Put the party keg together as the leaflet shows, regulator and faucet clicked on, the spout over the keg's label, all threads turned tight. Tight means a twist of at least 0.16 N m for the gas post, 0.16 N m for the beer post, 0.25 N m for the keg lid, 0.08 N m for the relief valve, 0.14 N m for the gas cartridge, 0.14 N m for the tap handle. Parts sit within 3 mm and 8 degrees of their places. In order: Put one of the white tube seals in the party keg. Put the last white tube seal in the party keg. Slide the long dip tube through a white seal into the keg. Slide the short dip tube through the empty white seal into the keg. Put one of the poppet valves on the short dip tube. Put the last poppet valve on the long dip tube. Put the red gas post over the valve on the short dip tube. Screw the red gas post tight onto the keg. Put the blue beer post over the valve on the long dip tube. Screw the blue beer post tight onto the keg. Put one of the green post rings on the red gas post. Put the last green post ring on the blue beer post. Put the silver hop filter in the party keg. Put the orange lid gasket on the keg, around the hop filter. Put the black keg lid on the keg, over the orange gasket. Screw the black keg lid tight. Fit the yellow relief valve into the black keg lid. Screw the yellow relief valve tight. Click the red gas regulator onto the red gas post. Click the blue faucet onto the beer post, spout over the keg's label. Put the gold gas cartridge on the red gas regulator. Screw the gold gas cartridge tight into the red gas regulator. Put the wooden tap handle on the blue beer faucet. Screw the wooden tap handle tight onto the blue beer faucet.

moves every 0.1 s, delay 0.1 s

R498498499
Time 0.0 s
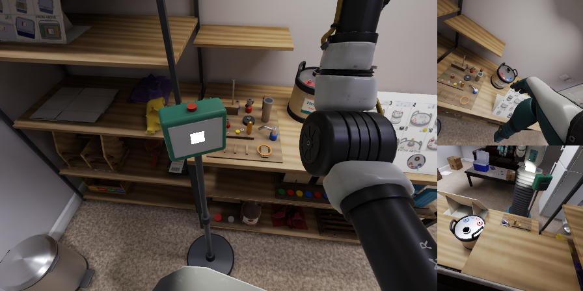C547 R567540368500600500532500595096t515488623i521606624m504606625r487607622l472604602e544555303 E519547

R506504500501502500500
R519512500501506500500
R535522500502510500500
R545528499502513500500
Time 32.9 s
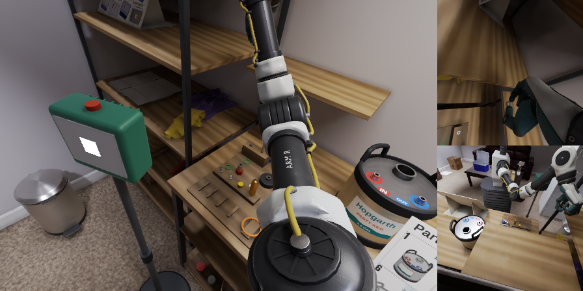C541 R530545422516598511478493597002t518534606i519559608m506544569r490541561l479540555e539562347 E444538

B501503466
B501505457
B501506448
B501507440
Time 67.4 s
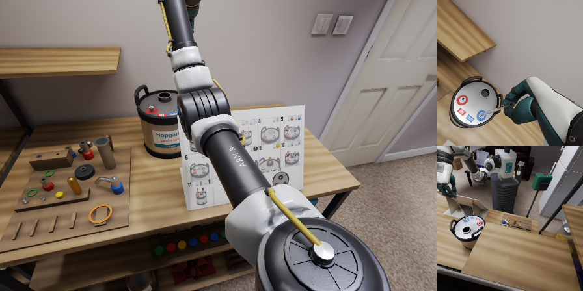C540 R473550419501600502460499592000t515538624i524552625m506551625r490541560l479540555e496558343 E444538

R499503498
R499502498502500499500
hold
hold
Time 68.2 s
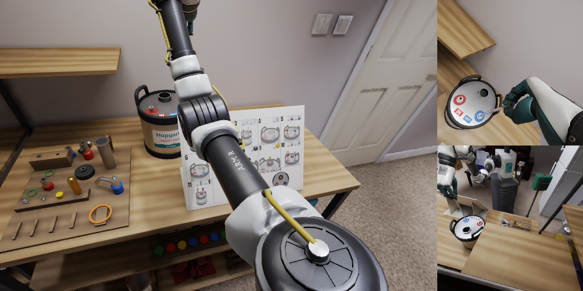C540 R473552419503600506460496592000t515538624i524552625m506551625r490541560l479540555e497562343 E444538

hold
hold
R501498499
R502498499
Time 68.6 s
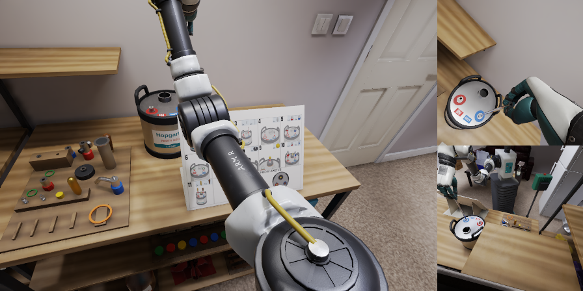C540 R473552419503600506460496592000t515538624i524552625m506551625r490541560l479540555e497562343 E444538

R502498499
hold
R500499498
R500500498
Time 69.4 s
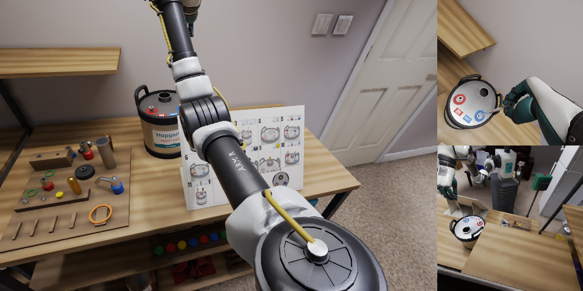C540 R473553420503600506460496591000t515538624i524552625m506551625r490541560l479540555e497563343 E444538

R500502499
R500502499
R500502498
R501502498
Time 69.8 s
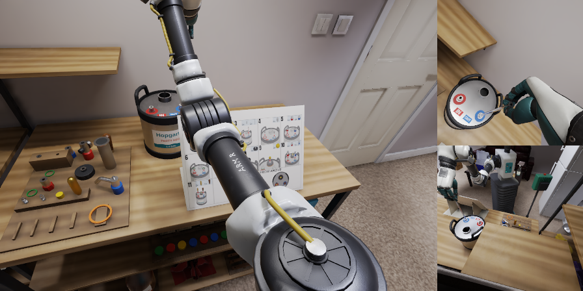C540 R473555420503600506460496592000t515538624i524552625m506551625r490541560l479540555e498564343 E444538

hold
hold
hold
R500509498
R500521497
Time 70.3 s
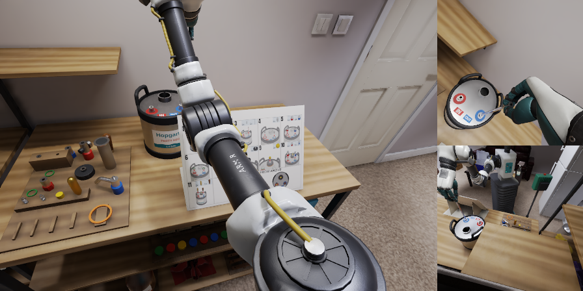C541 R473556420503600506460496592000t515538624i524552625m506551625r490541560l479540555e499565343 E444538

R500533497
R500535498
R500536498
R500536498
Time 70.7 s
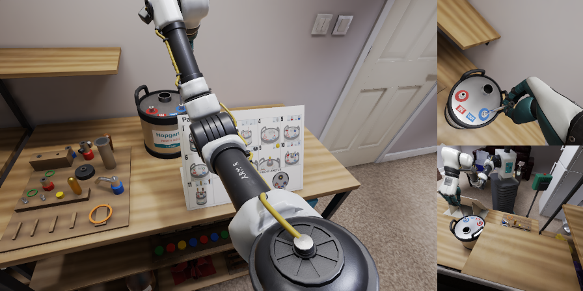C540 R473566420504600506460496592000t515538624i524552625m506551625r490541560l479540555e504574343 E444538

R500536498
R500536498
R500536498
R500536498
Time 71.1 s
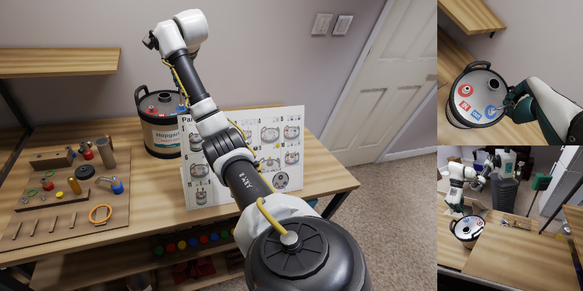C540 R473580419503600506460496592000t515538624i524552625m506551625r490541560l479540555e512584341 E444538

R500532499
R500527499
R500515499
R501505498
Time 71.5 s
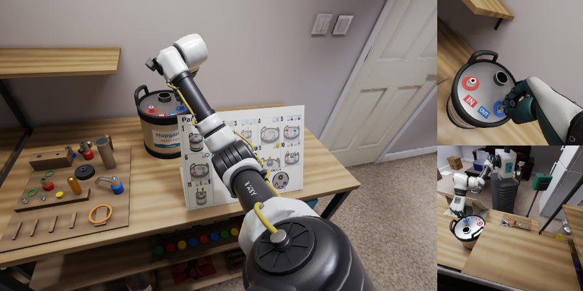C540 R473593419504600506460496591000t515538624i524552625m506551625r490541560l479540555e518591339 E444538

hold
hold
R500497499
hold
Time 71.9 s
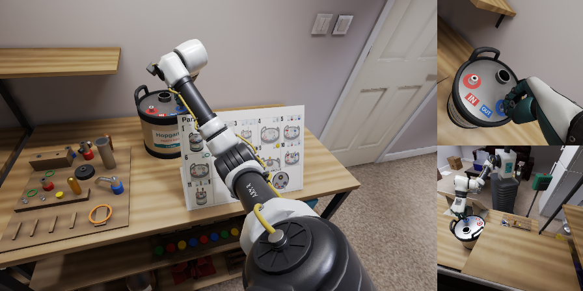C540 R473595419503600506460496592000t515538624i524552625m506551625r490541560l479540555e519592339 E444538

hold
Rt501502500m500501500r500500501
Rt501497500i500504500m500506500r500500502l500500502
Rt500493500i500510500m500511500r500498503
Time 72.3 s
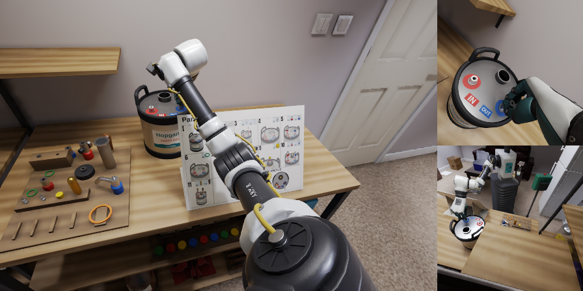C540 R473595419503600506460496592000t515538624i524552625m506551625r490541561l479540555e519592339 E444538

Rt500491500i501511500m500513501r500498503
Ri500510500r500500502l500500502
Ri499505500r500500502
Rm500501500
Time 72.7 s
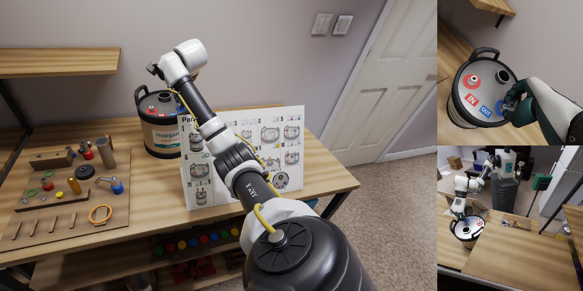C540 R473595419503600506460496592018t515530624i525563625m506563625r491539564l478540557e519592339 E444538

Rr500500502l500499501
Rl501499501
hold
hold
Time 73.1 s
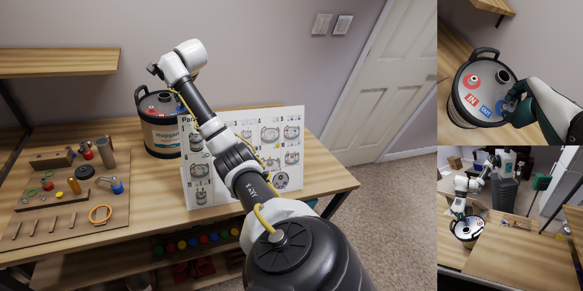C540 R473595419503600506460496592020t515529624i523565625m506564625r491539566l479539559e519592339 E444538

R500488498
R500478499
R497475505
R494483511
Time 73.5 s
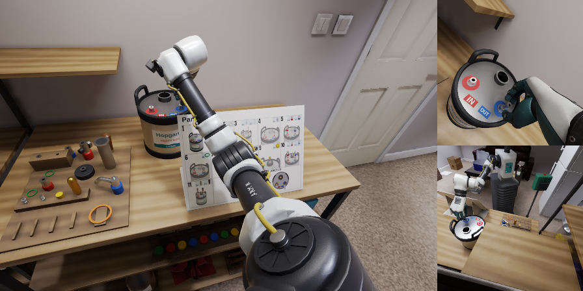C541 R473592419503600506460496592020t515529624i523565625m506564625r491540566l479539559e517590339 E444538

R494497510
R497507506
R500514501
R501514499
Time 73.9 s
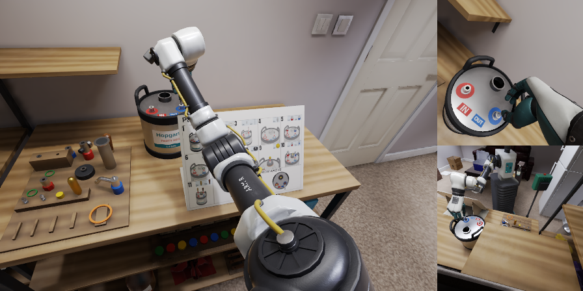C540 R471590423503600505460496592020t515529624i523565625m506564625r491540566l479539559e511586340 E444538

R501509498
hold
hold
hold
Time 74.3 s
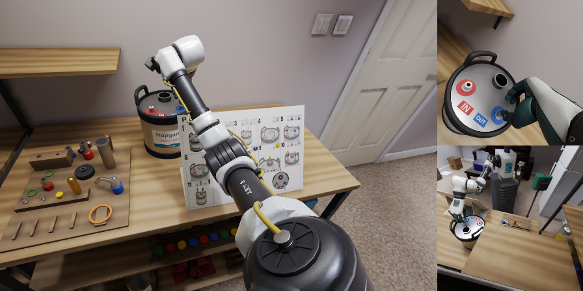C540 R471594423503600506460496592020t515529624i523565625m506564625r491540566l479539559e513589339 E444538

R500498498
R500500498
R500502499
R500504499
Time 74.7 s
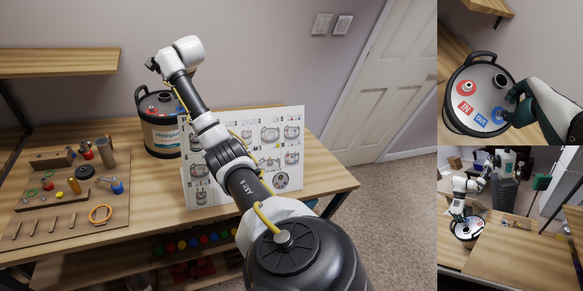C540 R471594423503600506460496592020t515529624i523565625m506564625r491540566l479539559e513589339 E444538

hold
R500498498
R500498499
Rt500500501
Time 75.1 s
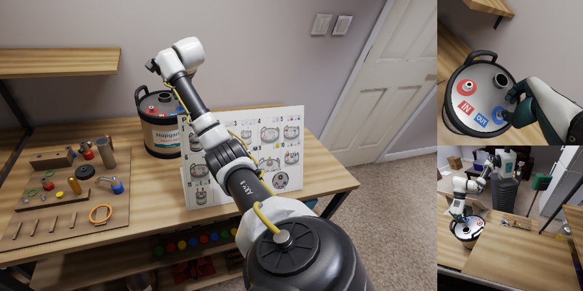C540 R471595424503600506460496592020t515529624i523565625m506564625r491540566l479539559e513589340 E444538

hold
hold
hold
R501491498
R501485498
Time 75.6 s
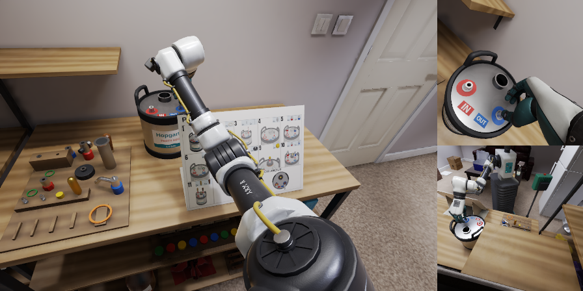C540 R471594424503600506460496592020t515530625i523565625m506564625r491540566l479539559e513589339 E444538

R500485498
R500492498
hold
hold
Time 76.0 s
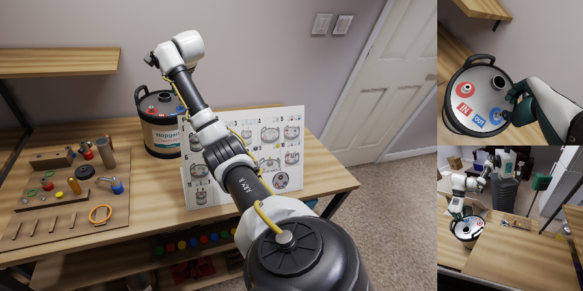C540 R471591423503600506460496591020t515529625i523565625m506564625r491540566l479539559e512587340 E444538

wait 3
R493494488i500499501
R484491477
R476490463i500499500
R475490456500499500500
